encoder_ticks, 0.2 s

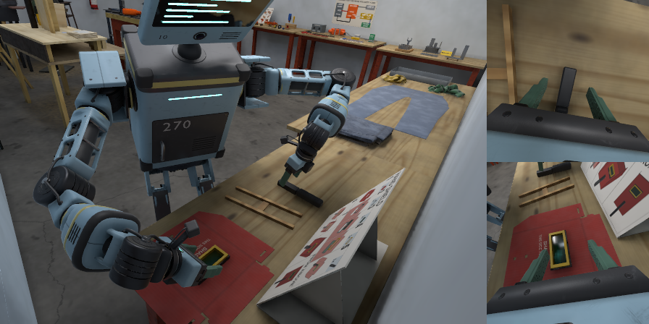R joints 85 26 -52 64 -74 93 -83, 557 -119 913, -31 70 -65, 92 40 0, 75. L joints 123 73 -119 130 -84 77 -106, 297 308 871, -30 -10 -95, -34 94 1, 75. Torso joints 428. Base. Camera 991 -276 1468, -75 41 -52, 44 89 7
3013,2348,1452,2774,1204,3102,1109,75,3449,2876,693,3529,1097,2929,842,75,428,0,0,2048

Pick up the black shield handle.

3013,2348,1452,2774,1204,3102,1109,75,3426,2871,685,3535,1072,2907,853,75,428,0,0,2048
